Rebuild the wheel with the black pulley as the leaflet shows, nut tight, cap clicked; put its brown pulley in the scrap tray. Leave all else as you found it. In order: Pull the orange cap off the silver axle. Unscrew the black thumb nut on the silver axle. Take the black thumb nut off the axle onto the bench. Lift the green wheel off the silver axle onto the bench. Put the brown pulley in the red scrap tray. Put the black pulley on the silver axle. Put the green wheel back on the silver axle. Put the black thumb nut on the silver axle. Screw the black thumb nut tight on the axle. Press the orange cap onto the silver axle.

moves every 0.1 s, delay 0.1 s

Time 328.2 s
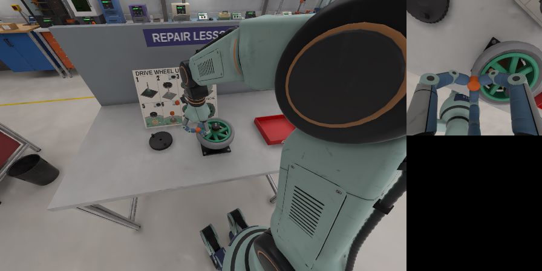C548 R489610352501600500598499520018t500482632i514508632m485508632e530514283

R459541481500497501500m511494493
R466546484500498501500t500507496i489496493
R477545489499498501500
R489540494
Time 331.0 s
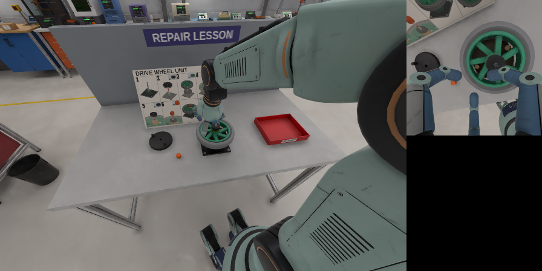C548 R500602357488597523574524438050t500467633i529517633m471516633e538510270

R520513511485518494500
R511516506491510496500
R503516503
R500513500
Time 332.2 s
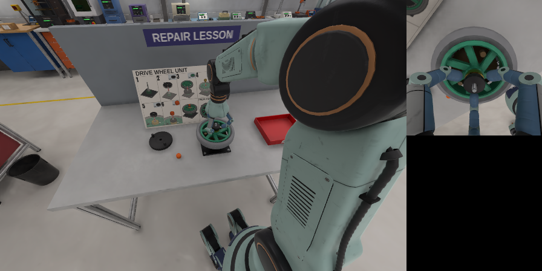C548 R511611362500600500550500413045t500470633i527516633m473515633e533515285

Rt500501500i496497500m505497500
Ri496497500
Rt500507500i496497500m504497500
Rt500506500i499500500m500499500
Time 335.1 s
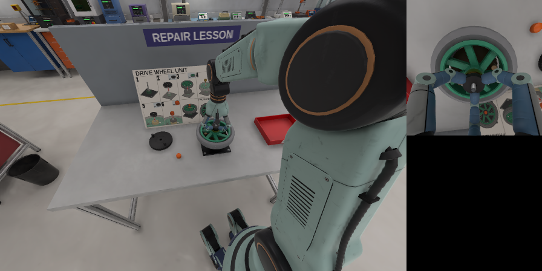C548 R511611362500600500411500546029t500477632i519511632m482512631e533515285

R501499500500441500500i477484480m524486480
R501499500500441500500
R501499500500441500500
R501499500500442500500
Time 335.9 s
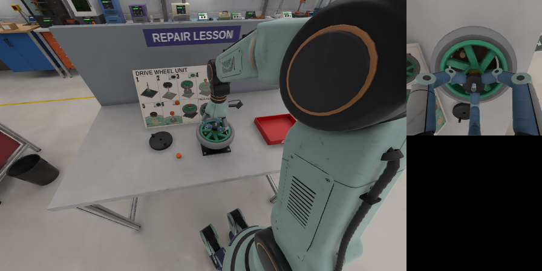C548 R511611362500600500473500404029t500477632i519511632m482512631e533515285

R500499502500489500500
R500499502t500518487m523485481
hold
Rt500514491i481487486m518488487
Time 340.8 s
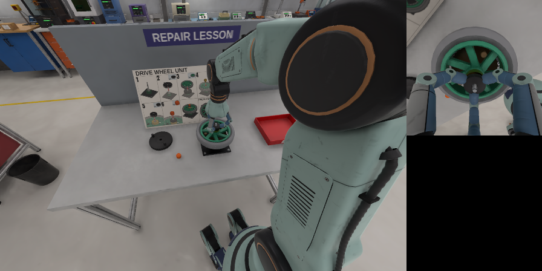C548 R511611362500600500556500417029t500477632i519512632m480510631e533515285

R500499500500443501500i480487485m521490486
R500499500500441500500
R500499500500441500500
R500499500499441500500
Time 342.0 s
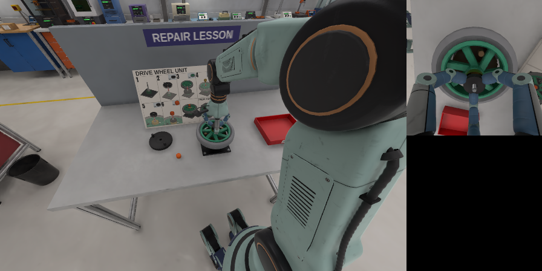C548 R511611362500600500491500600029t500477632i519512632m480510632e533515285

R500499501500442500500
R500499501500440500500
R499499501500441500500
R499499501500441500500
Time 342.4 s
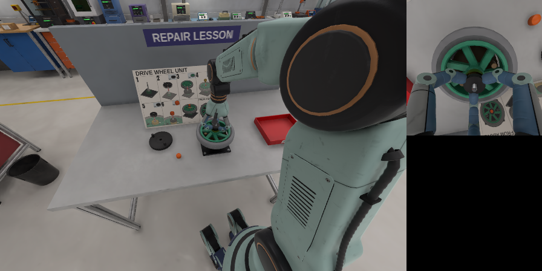C548 R511611362500600500417500556029t500477632i520511632m480510632e533515285

R500499500500441500500m521492486
R500499500500442500500
R499499500499442500500
R500499500500441500500
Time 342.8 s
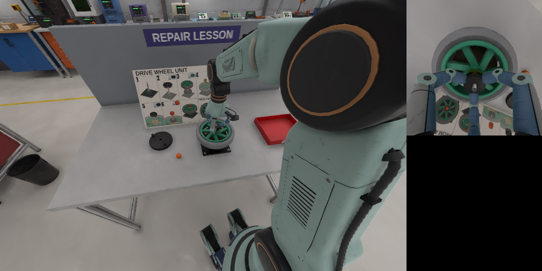C548 R511611362500600500404500470029t500477632i520511632m480511632e534514285

R500499500500441500500
R500499500500441500500
R500499500500441500500
R500499500500445500500
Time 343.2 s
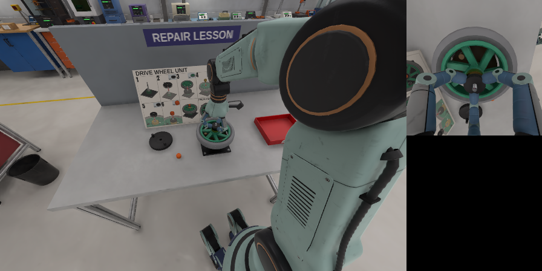C548 R511611362500600500463500407029t500477632i520511632m480511632e533515285

R500499500500466500500
hold
hold
R500499500500500500500
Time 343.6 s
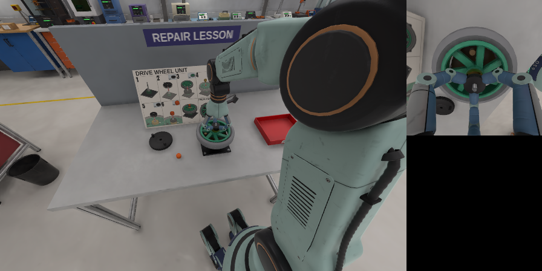C548 R511611362500600500503500400029t500477632i520511632m480511632e533515285

Rt500512493i485489489m516493490
Rt500504498i494496497m506497497
R500499500499502500500t500499500i501500500m499500500
Rt500497500i502501500m498501500
R500500500500506500500t500495500i503502500m496502500
R500500500501526500500t500492500i506504500m494504500
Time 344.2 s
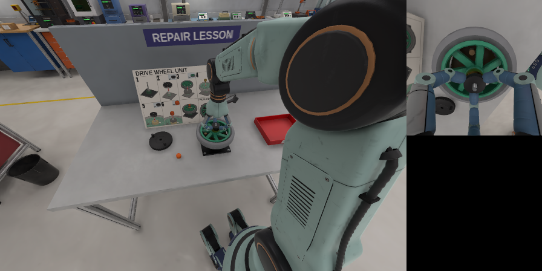C548 R511611362500600500502500400034t500475633i522512633m479512632e533515285

R500500500500547500500t500494500i506504500m494504500
R500500500500556500500t500497500i504502500m497502500
R500500500500558500500i501500500m499501500
R500500500500558500500t500501500
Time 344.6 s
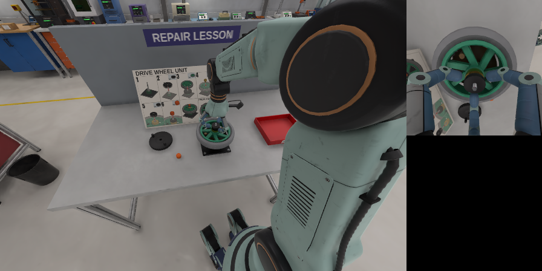C548 R511610362500600500445500417048t500468632i528516633m473516632e533515285

R500500500500558500500
R500500500500558499500
R500500500500557499500
R500500500500558500500
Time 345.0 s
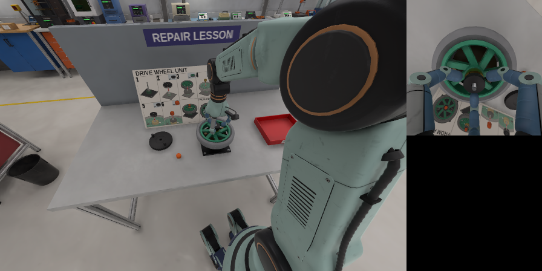C548 R511610362500600500400500490047t500469632i528516633m473516632e533515285

R500500500500558500500
R500500500500557500500
R500500500500557500500
R500500500500558500500
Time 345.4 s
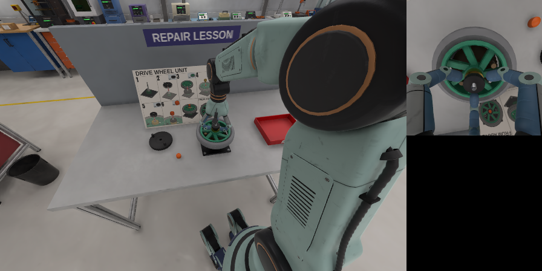C548 R511610362500600500422501562047t500469632i527516633m473516632e533515285

R500500500501558500500
R500500500501559499500
R500500500500558500500
R500500500500558500500
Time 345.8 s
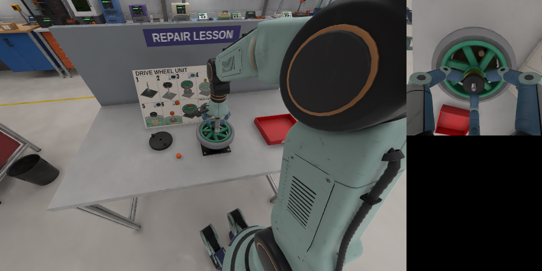C548 R511610362501600500510500600047t500469632i527516633m473516632e533515285

R501500500500558500500
R500500500500559500500
R500500500500558500500
R500500500500558500500
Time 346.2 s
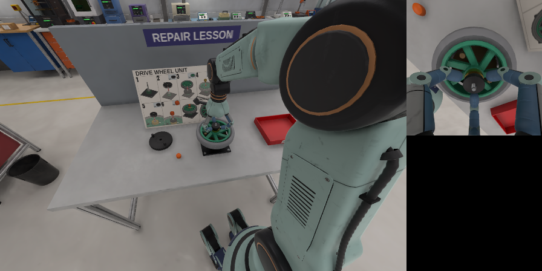C548 R511610362500600500583500555047t500469632i527516633m473516632e533515285

R500500500500557499500
R500500500500558499500
R500500500501558499500
R500500500501558500500
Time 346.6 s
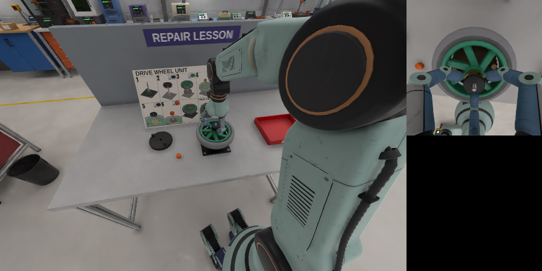C548 R511610362500600499596500471047t500469632i527516633m473516632e533515285

R500500500500554500500
R500500500500534500500
R500500500500512500500
hold
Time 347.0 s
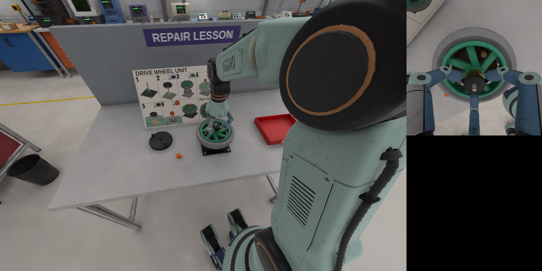C548 R511610362500600500552500414047t500469632i527516633m473516632e533515285

hold
Rt500505500i495497500m505497500
Rt500511500i489494500m510494500
Rm510494500
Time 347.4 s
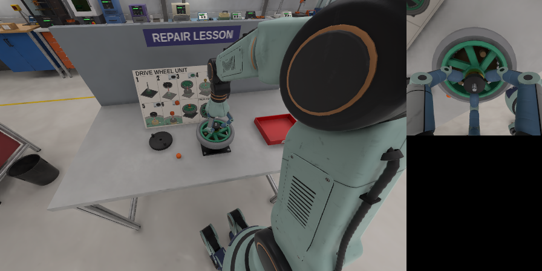C548 R511610362500600500550500414042t500471632i525514633m475515632e534515285

Rt500505500i495498500m504497500
Rt500501498i495498496m504498497
Rt500508494i486493490m513493491
Rt500514491i479488484m520489485
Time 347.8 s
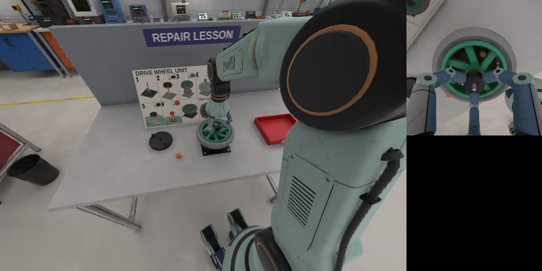C548 R511610362500600500550500414032t500476633i521512633m479512633e533515285

Rt500515491i478488484m521488484
R499499500500496500500
R499499500500475500500
R499499500500453500500
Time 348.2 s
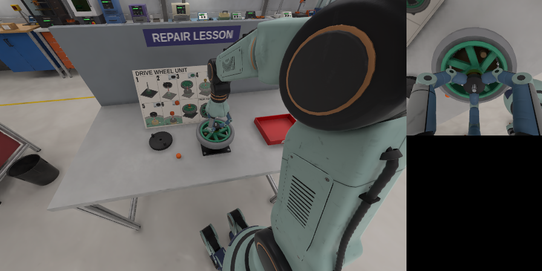C548 R511611362500600500557500418029t500478631i520511632m480512632e533515285

R499499500500443500500t500513492
R500499500500442500500
R500499499500441500500
R500499499500441500500
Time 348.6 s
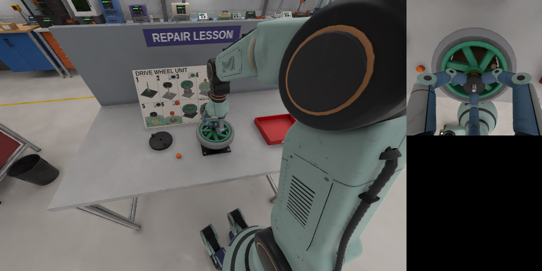C548 R511611362500600500599500488029t500478631i520511632m479511632e533515285

R500499500500442501500
R500499500500443501500
R500499500500441500500
R501499500500441500500
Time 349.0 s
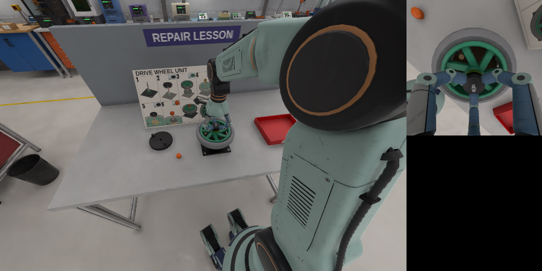C548 R511611362500600500572500569029t500478631i519511632m479511632e533515285

R501499500499442500500
R501499500500442500500
R501499500500441500500
R501499500500441500500i480490486
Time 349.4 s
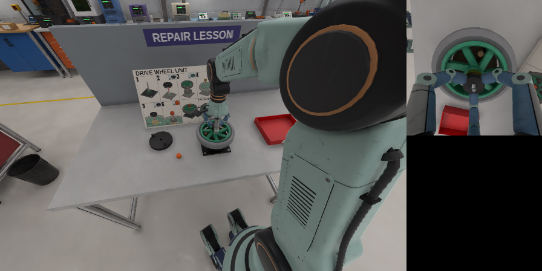C548 R511611362500600500491500600029t500477631i520510632m479511632e534515285

R501499501499442500500
R501499501499442500500
R501499501500442501500
R500499501500442501500
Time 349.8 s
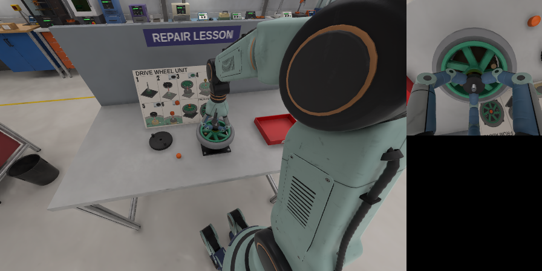C548 R511611362501600500417501555029t500477631i520511632m480511632e533515285

R500499501500442500500
R500499502500441500500
R500499502500441500500
R500499501500442500500
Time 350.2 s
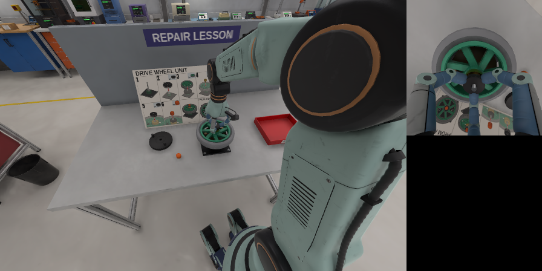C548 R511611362500600500405500470029t500478631i520511632m480511632e533514285

R499499501500441500500
R499499501499442500500
R499499501499442500500
R499499501500445500500
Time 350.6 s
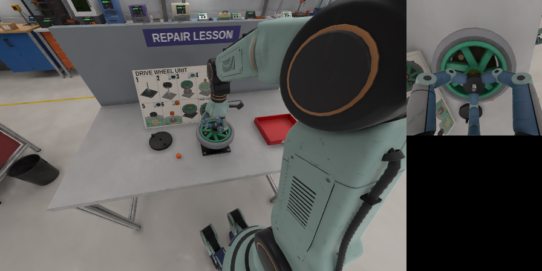C548 R511610362500600500452500412029t500478631i520511632m480511632e533515285

R499499501500466501500
R499499500500488500500
hold
hold
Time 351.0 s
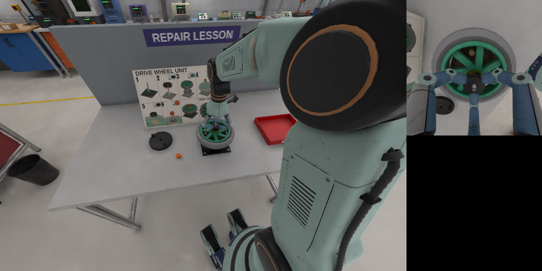C548 R511610362500600500504500400029t500478631i520511632m480511632e533515285

Rt500510494i484492490m517492489
R499499500500502500500t500504498i494497497m506497497
R499499500500503500500t500499500i501500500m499500500
R499499500500507500500t500497500i502501500m498501500
R499500500500526500500t500495501i503502500m496502500
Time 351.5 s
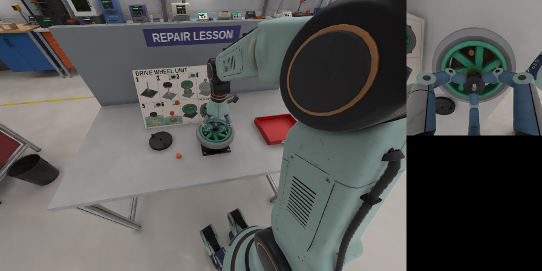C548 R511610362500600500501500400033t500476632i522511633m478512632e533515285

R499500500500547500500t500492500i506505499m494504500
R500500500500556500500t500494500i506505499m494503500
R500500500500558500500t500497500i504503500m497502500
R500500500500559500500i501501500
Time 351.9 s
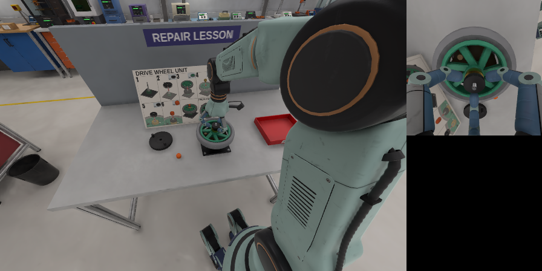C548 R511610362500600500436500423047t500469632i528516632m473516632e534515285

R500500500500558499500
R500500500500558499500
R500501501500559500500
R500500500500558500500
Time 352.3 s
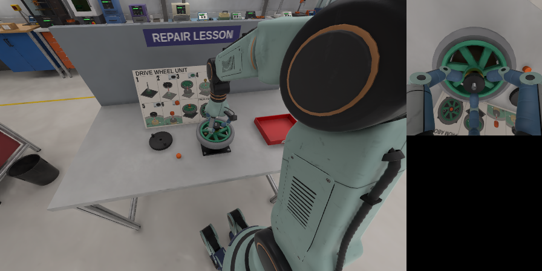C548 R511610362500600500401500490048t500468632i528516632m472516632e533515285

R500500500500557500500
R500500500500558500500
R501500500500558499500
R500500500500559499500
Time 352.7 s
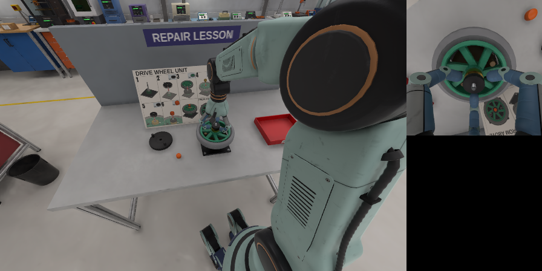C548 R511610362500600500438500578048t500468632i528516632m472516632e533515285

R500500500501558500500
R500500500501557500500
R500500500500558500500
R500500500500558500500
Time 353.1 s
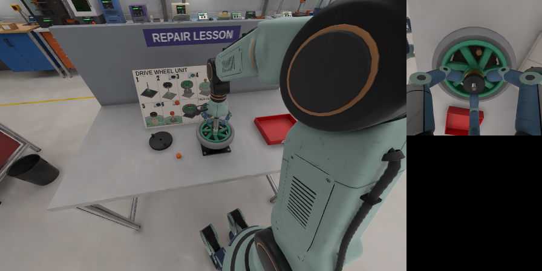C548 R511610362500600500521500598048t500468632i528516632m472516632e533515285

R500500500500558500500
R500500500500559500500
R500500500500559500500
R500500500501559499500
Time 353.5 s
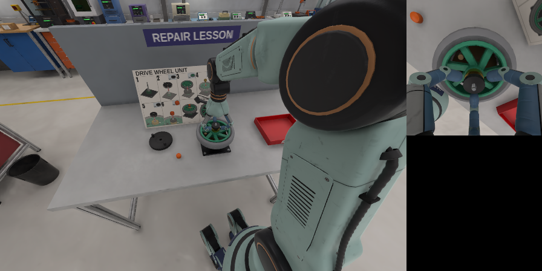C548 R511610362500600499589500545048t500468632i528516632m472516632e533515285

R500500500501557499500
R500500500500558500500
R500500500500558500500
R500500500500559500500
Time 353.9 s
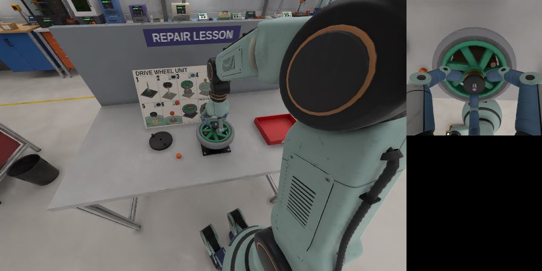C548 R511610362500600500592500460048t500468632i528516632m472516632e533515285

R500500500500554500500
R500500500500533499500
hold
hold
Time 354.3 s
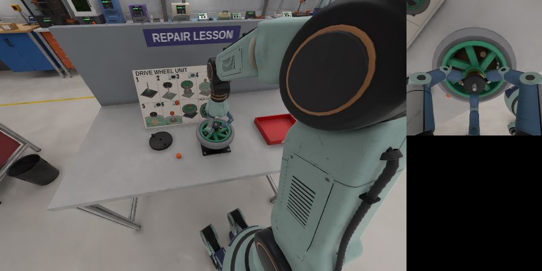C548 R511610362500600500550499413048t500468632i528516632m472516632e533515285

hold
Rt500511500i489494500m510494500
hold
Rt500507500i490494500m510494500
Rt500499500i500500499m501500500
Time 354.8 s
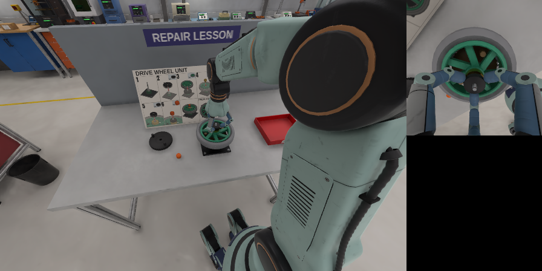C548 R511610362500600499550499413033t500476633i521513633m478513633e533515285

Rt500505496i492495494m509495494
Rt500512493i484491488m517491488
Rt500516490i478488483m522488482
Ri479488485m521488484
